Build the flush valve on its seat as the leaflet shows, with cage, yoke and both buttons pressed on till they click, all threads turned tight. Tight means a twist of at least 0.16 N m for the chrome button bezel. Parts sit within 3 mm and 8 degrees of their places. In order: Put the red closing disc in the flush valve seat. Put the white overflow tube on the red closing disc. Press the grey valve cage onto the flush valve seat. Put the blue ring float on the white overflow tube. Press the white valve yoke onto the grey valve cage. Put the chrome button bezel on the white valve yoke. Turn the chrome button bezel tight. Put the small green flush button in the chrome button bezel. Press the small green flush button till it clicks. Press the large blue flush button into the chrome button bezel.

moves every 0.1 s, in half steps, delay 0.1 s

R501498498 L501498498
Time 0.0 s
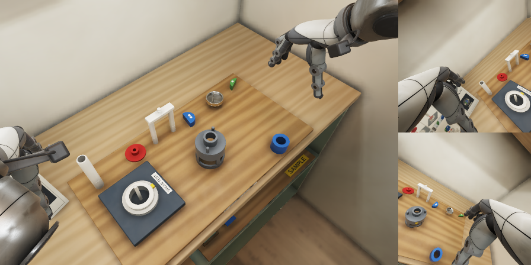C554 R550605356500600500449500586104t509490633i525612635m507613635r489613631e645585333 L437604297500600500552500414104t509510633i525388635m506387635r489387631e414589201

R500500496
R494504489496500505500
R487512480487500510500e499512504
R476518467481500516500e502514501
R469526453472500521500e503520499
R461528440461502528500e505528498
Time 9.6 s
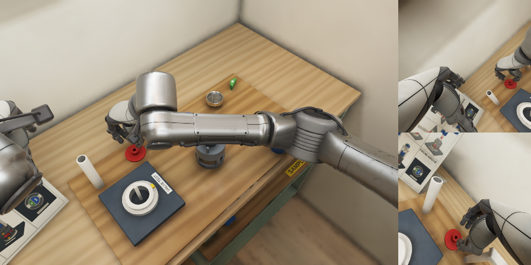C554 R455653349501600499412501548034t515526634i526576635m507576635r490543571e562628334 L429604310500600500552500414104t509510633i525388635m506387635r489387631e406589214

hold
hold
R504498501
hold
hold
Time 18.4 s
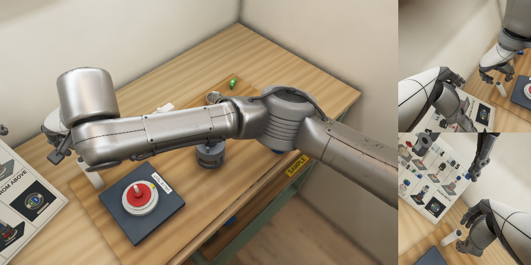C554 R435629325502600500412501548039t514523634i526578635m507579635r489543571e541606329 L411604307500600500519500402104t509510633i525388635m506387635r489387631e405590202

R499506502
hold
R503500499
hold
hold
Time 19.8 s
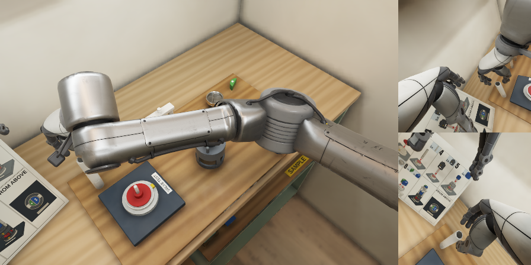C554 R434631326500600500413500548039t514523634i526578635m507579635r489543571e541607329 L412604307500600500519500402104t509510633i525388635m506387635r489387631e405589202

R503536499t500502500i500498500m500498500
R504544500t501506500i500495500m500494500
R504538500t501509500i500492500m500491500
R503522497t502510500i500490500m500490500
R503506497t502510500i500489500m500489500
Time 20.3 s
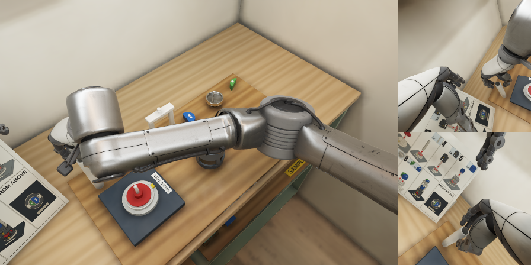C554 R435640326500600500413500548026t515530634i526572636m507572636r489543571e542613328 L412604307500600500519500402104t509510633i525388635m506387635r489387631e405589202

Rt500505499i499497499m500497499
Rt501514495i499494497m499494496r500501497
Rt502525490i498490496m499490494r500500497
Rt502525490i498488496m499488495r500500497
R503494499t502524491i498487496m500488495r500500497
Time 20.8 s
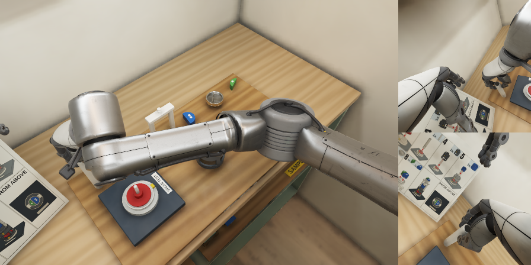C554 R435640326500600500413500548015t516536633i526568635m506567634r489544568e542613328 L412604307500600500519500402104t509510633i525388635m506387635r489387631e405589202

R503476499t502523491i498486495m500487495r500500497
R504458500t502523491r500500497
R510448497t502523491r500501497
R520446493t502524491i497487496r500501497
R543442483t502524491r500501497e518478520
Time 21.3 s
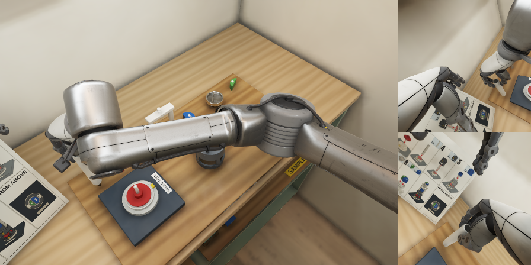C554 R435632326500600500413500548014t516536633i526567635m507566635r489544564e542609329 L412604307500600500519500402104t509510633i525388635m506387635r489387631e405589202

R566440474t501524491e532486528
R581442469498500499500t501524491r500501498e540490531
R589450466t501524491
R588458468t501524491r500502499
R578470471t501524491
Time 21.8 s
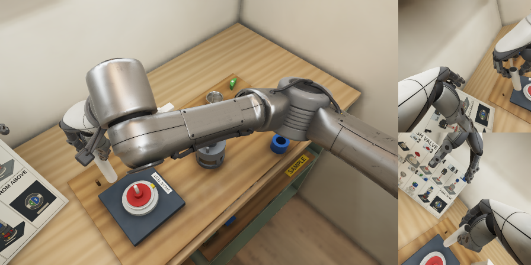C554 R454618318499600500413499549015t516536633i526567635m507566635r489546561e552607337 L412604307500600500519500402104t509510633i525388635m506387635r489387631e405589202

R556488479t501524491
R531504486t501524491
R516506493t501524491
R508502497t501524491
R504500500t501524491
